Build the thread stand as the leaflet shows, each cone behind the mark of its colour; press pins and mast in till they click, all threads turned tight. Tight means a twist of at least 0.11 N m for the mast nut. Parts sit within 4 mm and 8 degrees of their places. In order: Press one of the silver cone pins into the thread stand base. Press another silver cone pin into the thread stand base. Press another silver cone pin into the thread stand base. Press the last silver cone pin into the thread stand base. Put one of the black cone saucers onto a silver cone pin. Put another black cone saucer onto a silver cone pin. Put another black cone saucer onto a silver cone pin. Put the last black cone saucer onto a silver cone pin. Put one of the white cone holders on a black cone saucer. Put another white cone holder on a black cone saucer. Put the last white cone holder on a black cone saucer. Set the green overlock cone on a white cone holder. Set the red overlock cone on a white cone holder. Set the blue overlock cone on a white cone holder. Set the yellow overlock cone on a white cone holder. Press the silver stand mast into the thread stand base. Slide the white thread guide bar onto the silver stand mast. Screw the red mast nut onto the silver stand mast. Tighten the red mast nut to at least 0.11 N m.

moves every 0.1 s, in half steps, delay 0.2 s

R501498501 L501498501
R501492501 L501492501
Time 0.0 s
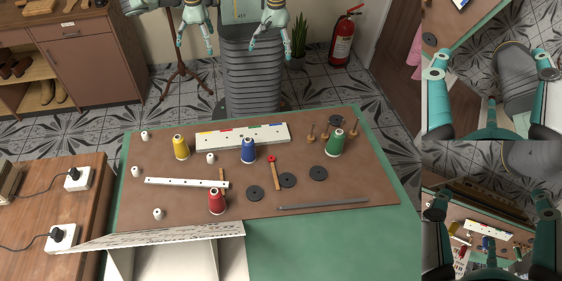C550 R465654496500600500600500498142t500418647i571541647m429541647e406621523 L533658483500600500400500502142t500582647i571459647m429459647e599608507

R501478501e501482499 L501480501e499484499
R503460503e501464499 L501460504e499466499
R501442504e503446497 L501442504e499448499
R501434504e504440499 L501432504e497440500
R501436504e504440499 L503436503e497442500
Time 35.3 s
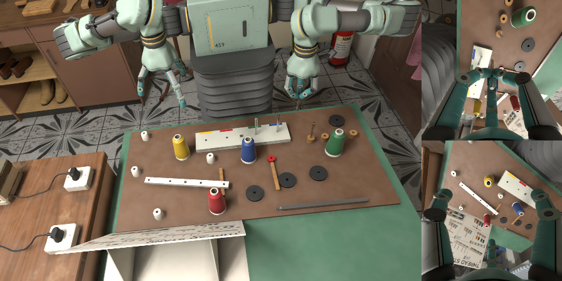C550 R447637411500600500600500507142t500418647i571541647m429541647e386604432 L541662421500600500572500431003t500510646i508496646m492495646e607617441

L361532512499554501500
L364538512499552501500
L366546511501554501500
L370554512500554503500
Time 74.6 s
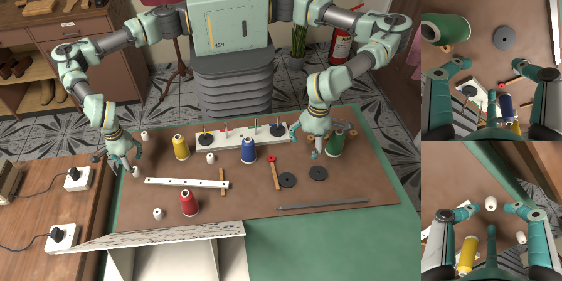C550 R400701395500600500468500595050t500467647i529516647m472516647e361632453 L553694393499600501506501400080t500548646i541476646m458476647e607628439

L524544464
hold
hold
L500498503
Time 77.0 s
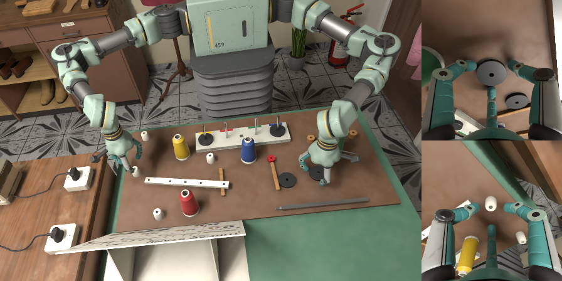C550 R400701395500600500468500595050t500467647i529516647m472516647e361632453 L559715383500600500507500400065t500541647i534480646m466480647e603641436

L503500503t500495500i495502500m505503500
Lt500495500i495502500m505503500
Lt500495500i495503500
Lt500494500i495503500m505503500
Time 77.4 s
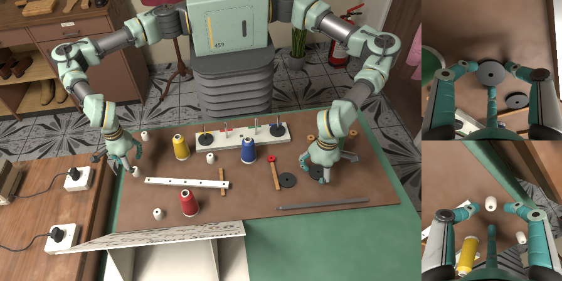C550 R400701395500600500468500595050t500467647i529516647m472516647e361632453 L559715383500600500507501400056t500534647i531482647m467481647e603641436

L501500501t500498499i497502499m503502499
L501500501t500495498i493505497m508504497
Lt500492497i489507496m512507496
L500496503t500491497i488507496m513507496
L496482507m512506496
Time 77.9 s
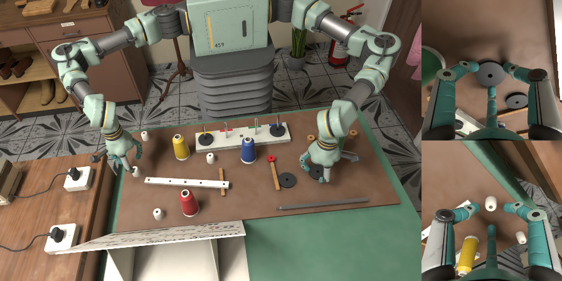C550 R400701395500600500468500595050t500467647i529516647m472516647e361632453 L559715383500600501507501400051t500532647i530483647m470483647e603641436

L489464514
L469444531
L447434551
L428430567
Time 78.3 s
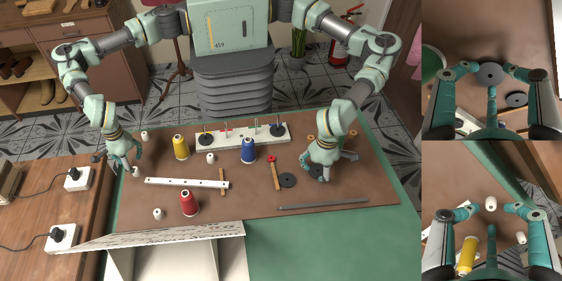C550 R400701395500600500468500595050t500467647i529516647m472516647e361632453 L558713384500600500507500400050t500531646i530483646m471483646e603640436

L419432574500502500500
L416434577
L414436578
L413440580
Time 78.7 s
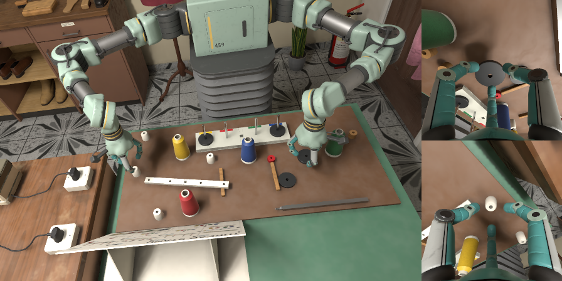C550 R400701395500600500468500595050t500467647i529516647m472516647e361632453 L548702393500600500507500400050t500531646i530483646m471483646e603634436

L413440580
L411444581
L411446581
L410450583
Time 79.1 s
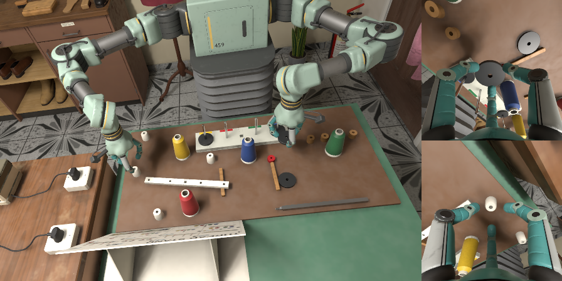C550 R400701395500600500468500595050t500467647i529516647m472516647e361632453 L533692406500600500506500400050t500531646i530483646m471483646e598629432

L410454583
L413462580
L420472576
L440490558
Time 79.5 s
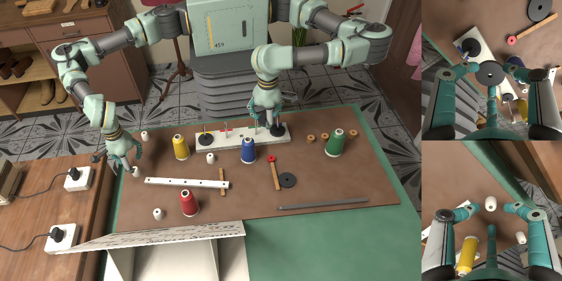C550 R400701395500600500468500595050t500467647i529516647m472516647e361632453 L517684420500600500506500400050t500531646i530483646m471483646e587625426

L462502538
L483508520
L494504509
hold
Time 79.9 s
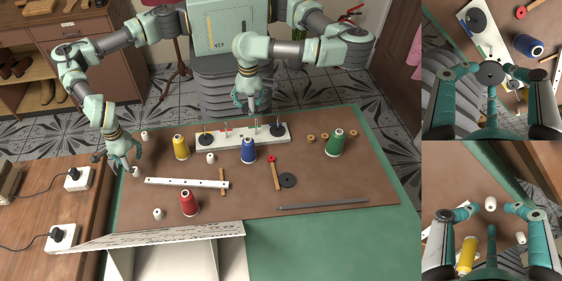C550 R400701395500600500468500595050t500467647i529516647m472516647e361632453 L506681431500600500506500400050t500531646i530483646m471483646e575625421

hold
hold
hold
hold
hold
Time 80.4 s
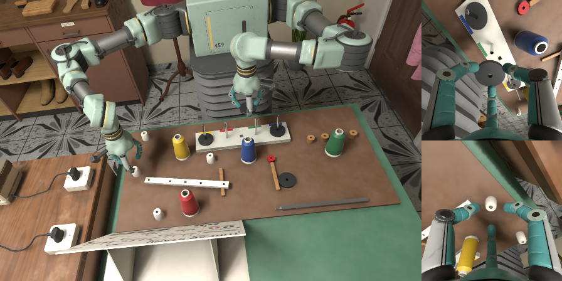C550 R400701395500600500468500595050t500467647i529516647m472516647e361632453 L505682431500600500506500400050t500531646i530483646m471483646e574626421

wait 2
L517502494
L531504486
L541508478
L539508480
L527512487
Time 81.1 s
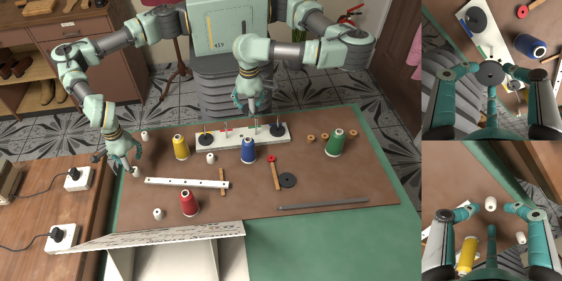C550 R400701395500600500468500595050t500467647i529516647m472516647e361632453 L507682430500600500506500400050t500531646i530483646m471483646e576626422

L514516494
L504520501
L501522501i488507496m511505497
L501520501
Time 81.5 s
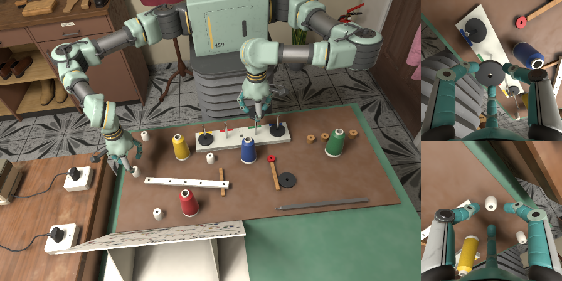C550 R400701395500600500468500595050t500467647i529516647m472516647e361632453 L512685427500600500506500400050t500531646i530483646m471483646e582627424

L503520503
L503518503
L501516504
L501510501
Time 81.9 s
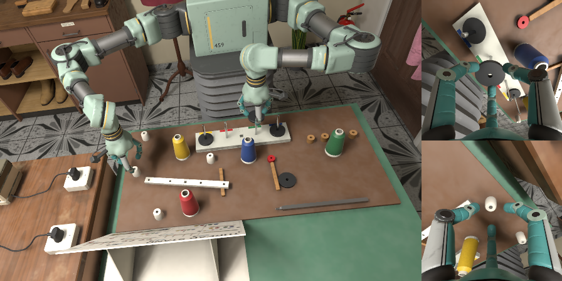C550 R400701395500600500468500595050t500467647i529516647m472516647e361632453 L512689427500600500506500400050t500531646i530483646m471483646e582629423

hold
hold
hold
L501520504
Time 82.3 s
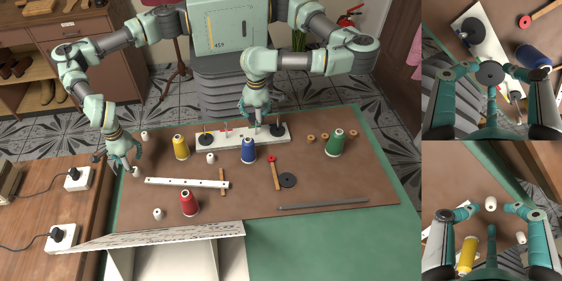C550 R400701395500600500468500595050t500467647i529516647m472516647e361632453 L511691427500600500506500400050t500531646i530483646m471483646e582631423

L500544503
L501566504
L501572501
L501568501
L501558501
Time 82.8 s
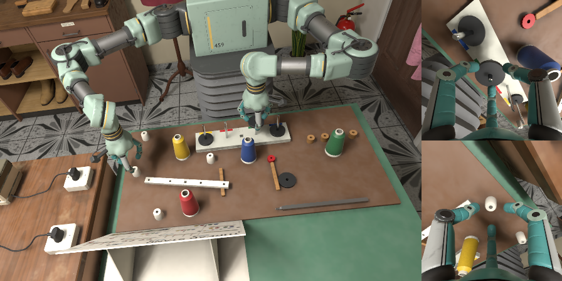C550 R400701395500600500468500595050t500467647i529516647m472516647e361632453 L511697427500600500506500400050t500531646i530483646m471483646e581635423

L501544501
L503534503t500494498i490505497m508504498
Lt500498499i497502499m503501499
L503502503t500501500i501500500m499500500
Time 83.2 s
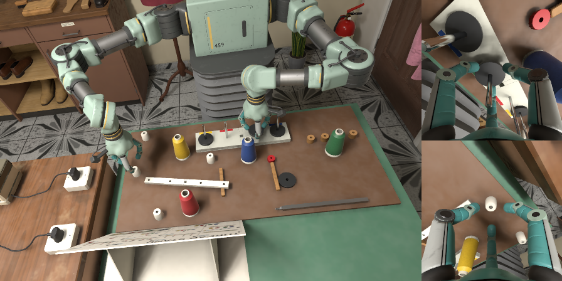C550 R400701395500600500468500595050t500467647i529516647m472516647e361632453 L511708427500600501506501400050t500531646i530483646m471483646e581643424

L501476501t500502500i502499500m498499500
L501448501500496500500t500503500i503498500m497498500
L503414494499484499500t500504500i503498500m497498500
L506388483499468499500t500510500i507496500m494496500
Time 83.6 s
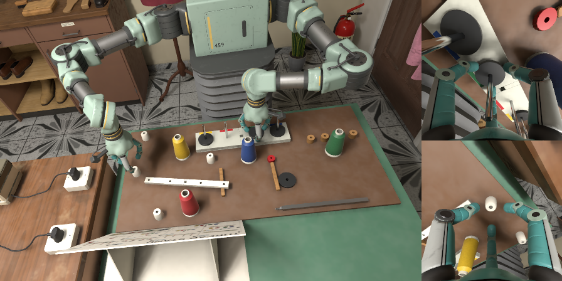C550 R400701395500600500468500595050t500467647i529516647m472516647e361632453 L512710427500600500506500400053t500533646i531482647m469482647e581644424

L514382460500458500500i505497500
L522390435500454500500t500504500i502499500m498499500
L530420406500454500500t500506500i505497500m494497500
L535450385500454500500
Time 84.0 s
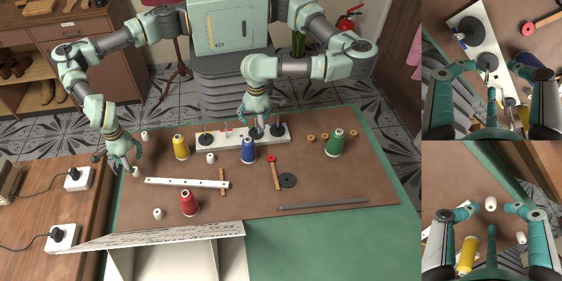C550 R400701395500600500468500595050t500467647i529516647m472516647e361632453 L512694424500600500520500402068t500541646i537479647m464479647e582634424

L537486374500454500500t500505500
L539512370500452500500
L539536375499452499500
L537552380497454500500
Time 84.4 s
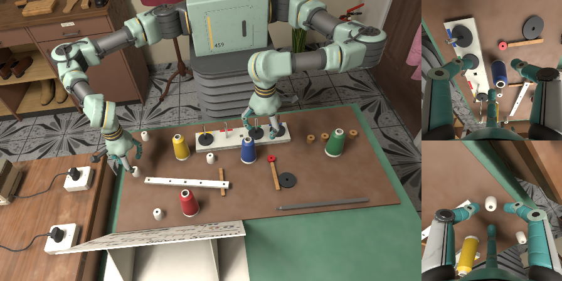C550 R400701395500600500468500595050t500467647i529516647m472516647e361632453 L517683406500600500546500411078t500547646i541477647m459476647e585627425

L535564391497460500500
L530572404497466500500
L522568432
L514556460
